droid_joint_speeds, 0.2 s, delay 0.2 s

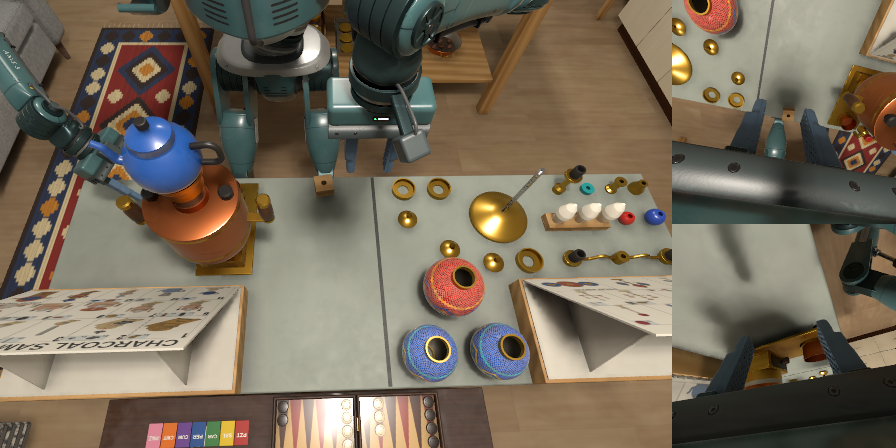R joints 87 90 -119 122 -74 40 -60, 326 -277 75, 15 56 -81, -97 26 0, 68. L joints 115 35 -92 81 -72 105 48, 498 192 382, 1 1 -100, 0 -100 -1, 38. Torso joints 357. Base. Camera 777 129 770, -43 4 -90, 3 100 2

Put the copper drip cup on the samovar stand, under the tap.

done
